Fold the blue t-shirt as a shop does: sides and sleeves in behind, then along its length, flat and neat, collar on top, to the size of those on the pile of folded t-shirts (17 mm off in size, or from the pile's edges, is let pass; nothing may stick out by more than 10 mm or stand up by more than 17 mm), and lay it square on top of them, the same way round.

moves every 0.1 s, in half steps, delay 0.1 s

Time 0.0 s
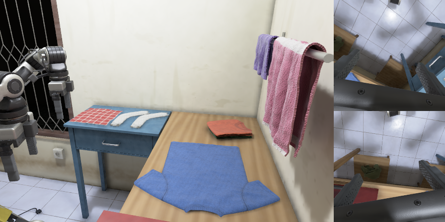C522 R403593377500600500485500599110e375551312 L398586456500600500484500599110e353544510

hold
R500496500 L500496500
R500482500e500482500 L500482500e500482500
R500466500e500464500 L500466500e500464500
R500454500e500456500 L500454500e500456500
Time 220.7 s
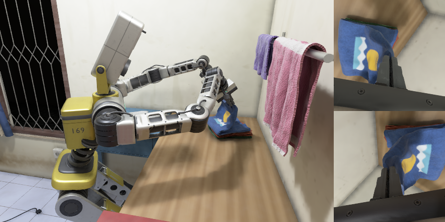C522 R579598518554575537422561490003e523583436 L573598552552585499584449516003e480574574

R486492497499498501500 L486494497
R484492496497498503500 L486492497500502503500
R484492496496498504500 L486492497499502504500
R483492497 L486492497499502504500
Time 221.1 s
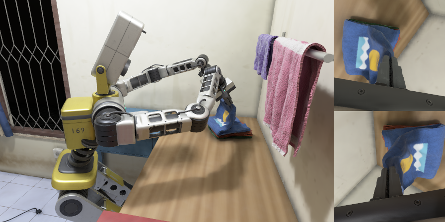C522 R576597518552577537421560488003e523582436 L571597551550586499585450516003e479573575

R486494497497500503500 L486494497500502503500
R490496499 L489494497500500503500
R494498500 L494498500500500503500
hold
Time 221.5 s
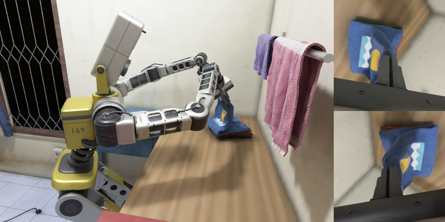C522 R573595517551579535420558487003e523581436 L568596551548588498587453515003e478572575

hold
hold
hold
R494498497499500501500 L491496497
R489496497 L482494496500500503500
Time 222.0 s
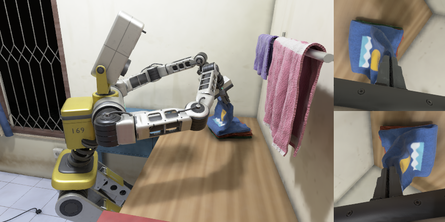C522 R573595517550579535419558486003e523581436 L567596551547588498587453515003e478572575

R490494499500500503500 L483494497
L491498497
R503504500 L500504500
R507510501503500497500 L507508501500498497500
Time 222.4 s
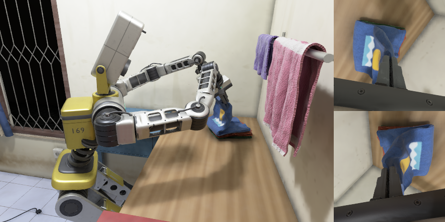C522 R571595517549580535419556486003e523580436 L565595550546589498588454515003e477572577

R514518503504500496500 L517516503499498496500
R520522502503500497500 L521522504500498494500
R523524505501500496500 L524526504
R523524505503500494500 L524526504501500496500
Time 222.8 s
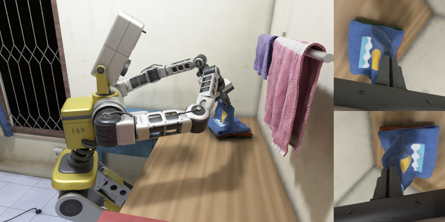C522 R575599518551578537420559488003e523583435 L568599551549587498586452516003e477573576

R524526504504500496500 L524526504500500494500
R526524502503502497500 L526526505500498494500
R526524505503502497500 L526526505500498494500
R524526507504502496500 L526526505501498493500
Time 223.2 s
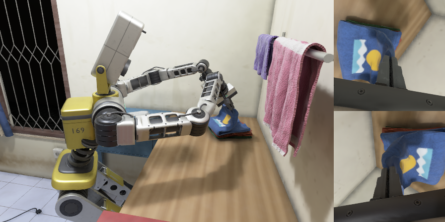C522 R580604519554575538422561489003e523586435 L574605552552585499584449517003e479576575

R527528504504502496500 L527526507501498493500
R527526504 L527526504500498494500
R526526505504500499500 L524526504500500494500
R523526505 L524524504500500494500
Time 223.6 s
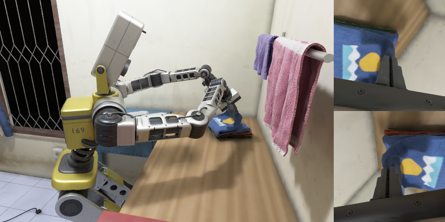C522 R586610520556573539423563492003e523589437 L580610553556583500582445518003e481580573

R524524504503500497500 L524526504500498494500
R524524504503500497500 L524524504500498494500
R524524504503500497500 L523524505500498494500
R521522504503500497500 L521522504
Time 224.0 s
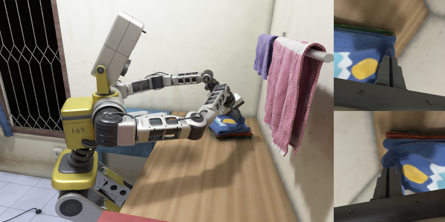C522 R591616521557571541424564493003e522591439 L585616554559581500579442518003e483583571

R511514503 L514514503500500497500
hold
hold
hold
R489484497499500501500 L486484497500500503500
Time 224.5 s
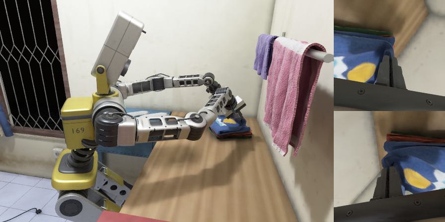C522 R593618521557570542425565494003e521593440 L587619554561579500578440518003e484585570

R474468495497500503500 L473468496500502506500
R469460495494500503500 L469460495499502507500
R470464496494498503500 L472464495499502507500
R472468495496498504500 L472468495502502507500
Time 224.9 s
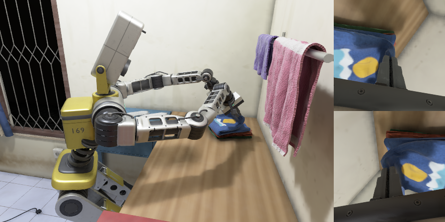C522 R589613520556572540424564492003e522590438 L583613553558582500580443518003e483582572

R472468495496500504500 L472468495502502507500
R472470495496500504500 L472470495499502507500e489474509
R472472495496498504500 L472472495499502507500e489476509
R472472495496498504500 L472472495500500506500
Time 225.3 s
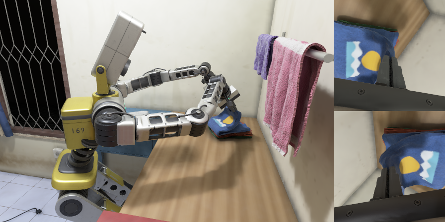C522 R583606519554575538422561489003e523587437 L577606552554584499583447517003e480577574

R470474496497500506500 L470474496500500506500
R469474495497500506500 L469474495500502506500
R470474493497500506500 L467472494500502506500
R472478495497500506500 L469476495499500507500
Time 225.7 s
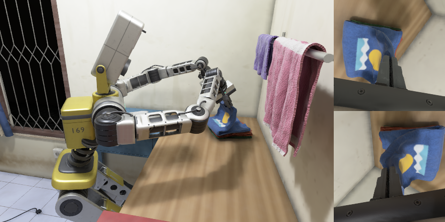C522 R576600518551578537420558487003e523583436 L570600551550587498586451516003e478574576

R476480496497500506500 L473480496499500507500
R482484496497500506500 L480486495500502506500
R486492497497500506500 L487490496500502506500
R494502500 L494498500
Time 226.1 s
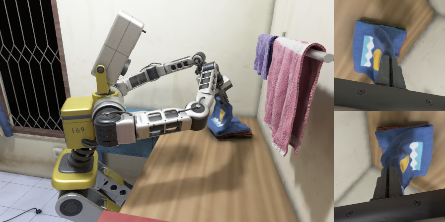C522 R571595517547581535417554486003e523580436 L564595550546589498588455515003e476571577

R500508500 L500508500
R501514501 L503516500
R501520501 L503520500
R503524500 L501524501
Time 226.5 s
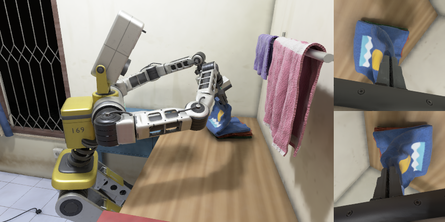C522 R570596517546582535416553486003e523581436 L563597550544590497589456515003e476572577

R503524500 L501526501
R506522500501500499500 L506524503500498497500
R510522501503500497500 L510522501
R517522503 L517522503500500497500
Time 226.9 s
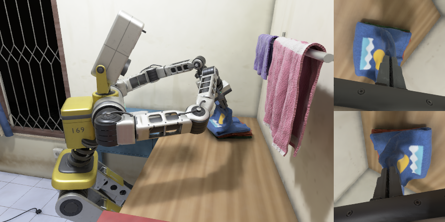C522 R571602517547581535417554486003e523584435 L564602550545589498588456516003e476574578

R521524504501500499500 L523524502500500494500
R526526505503500497500 L526524505500498494500
R526524505 L526524505500498494500
R517514503501500499500 L517514503
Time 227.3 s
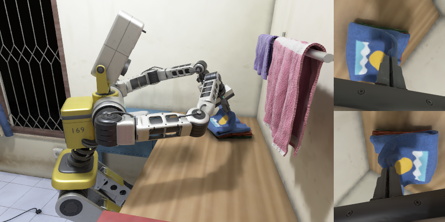C522 R575607518548580536418555487003e523587435 L569607551548588498587453516003e477577577

L506504500
hold
L500500500
L501502501
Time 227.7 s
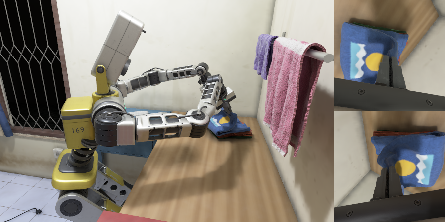C522 R577609518549579537418556487003e523588435 L571609551549587498586452517003e478578577

R507506501501500499500 L509506503
R517510503503500497500 L517512503500500497500
R521514504503500497500 L520514502
R520514505501500496500 L521514504500498497500
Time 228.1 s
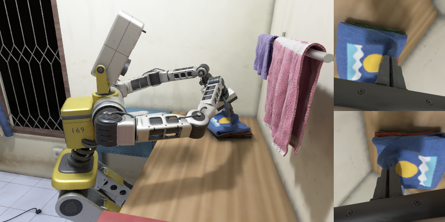C522 R580610518549578538419557488003e523588436 L573611552550586498585451517003e479579576

R521514504503502494500 L521512504501498496500
R521514504 L521514504501498496500
R521514504503500497500 L521514504499498496500
R518514504503500494500 L521516504499500496500
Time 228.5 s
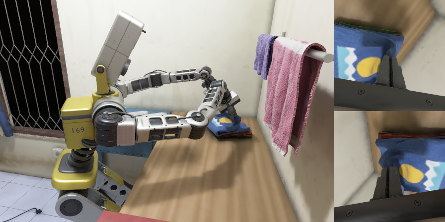C522 R585613519552576538420559490003e522590437 L578614553552585499584448518003e481580573

R520514502503500494500 L521514504501500496500
R521514504503500497500 L521514504501498496500
R521514504503502497500 L521514504500498494500
R521516504503502497500 L521516504
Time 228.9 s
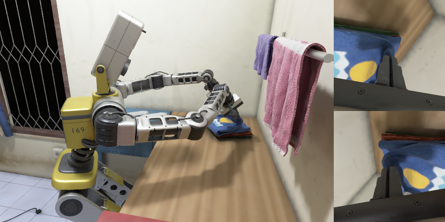C522 R589617520554574540422562491003e522591438 L583617553555583500582446518003e483582571

R521516504504500496500 L521514504500500494500
R521514504504500496500 L524514504
R521514504501502496500 L523516505500498494500
R521514504503502497500 L520516502
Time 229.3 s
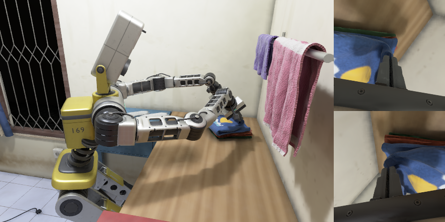C522 R594620521557571541424564493003e521593440 L588620554558582500580443518003e485584568

R513510504 L511510503
L504500501501500499500
hold
hold
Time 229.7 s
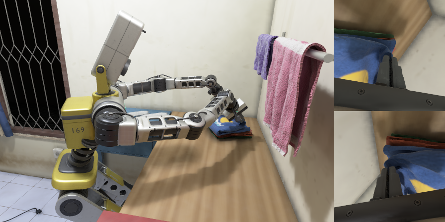C522 R596622522557570542424565494003e520593442 L590622555559581500579442519003e487585566

R507506498500500497500 L507508501499500499500
R513514501 L513514501500500497500
R514516503503500497500 L516516501500498497500
R511512503 L514512503499498496500
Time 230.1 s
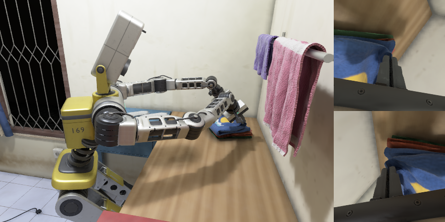C522 R598624522558570542425566494003e520594443 L592624555560580500578441519003e487586565

R511510503503500497500 L511510503
R511508503503500497500 L511508503501500496500
R513504501501500496500 L513504501501498496500
R511502503501500496510 L513502501500498497510
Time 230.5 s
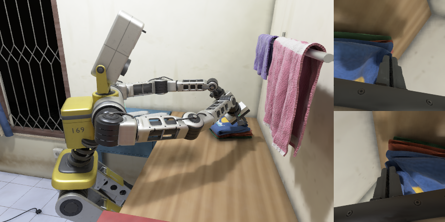C522 R601626522560567543427568495003e519595445 L594626556562578501577439520003e489587563

R510500504501500499507 L511500503500500497508
R510498501501500499508 L511500503501500496508
R510496501501500496500 L510498501501500496500
R510494501501500496511 L510494501500500497511
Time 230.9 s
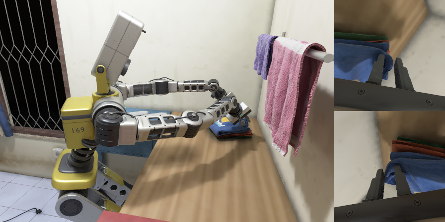C522 R603625522561566544428569496021e518594447 L597626556564577501575437520021e490588561

R510490501501500496500 L510492504500500497500
R508488500500500497511 L510490504501500496510
R508486500500500497500 L510488501501500496500
R508486500500500497500 L507486501500500497500
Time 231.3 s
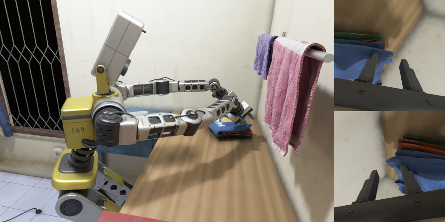C522 R605623523563564544430571496042e518593449 L599624557566575501573435519042e491587559

R506492500500500497500 L504490501
hold
hold
hold
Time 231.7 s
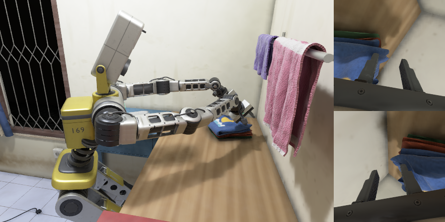C522 R606622523564563544431573496042e517591450 L600623557567574501573434519042e491587558

hold
R499486499 L500490500
R497474497500500503503 L497478500500500500503
R494470497 L494470500
R493472499 L493472502
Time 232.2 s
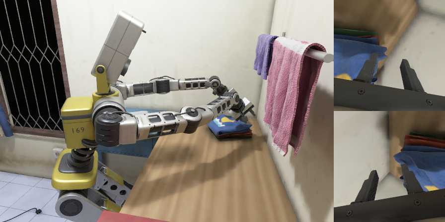C522 R605618522563563545430572496045e518590449 L600619557567574501573434519045e491586559

R493474496 L493474502500500503500
R493476496499502501500 L492476500499500504503
R490478496496502507500 L490476499499500507500
R486478497492500511505 L486478500500502511500
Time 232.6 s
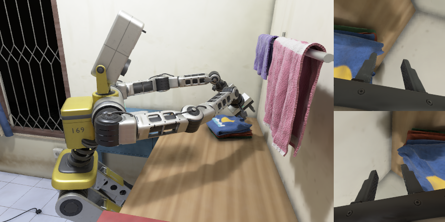C522 R604613522563565543429571496045e519588447 L598614557565576501574436520048e491582560

R482478496490500513500 L483478497502502516500
R479478496492500511503 L480478498502500516504
R476478493492500511500 L476478496500502514500
R472480492490502513500 L473480499500502514500
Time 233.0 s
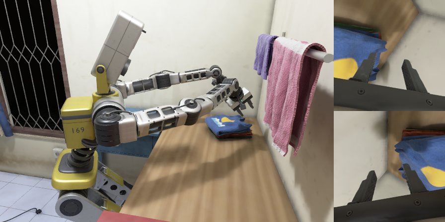C522 R599608521556573539423564492052e517582450 L594609556557582501581444518052e492578556

R469482492492502514500 L470480499500500517500
R466482492492500514504 L469480495500500517504
R463482489490500513500 L465482494500502514500
R459484491490502513500 L462482496500502514500
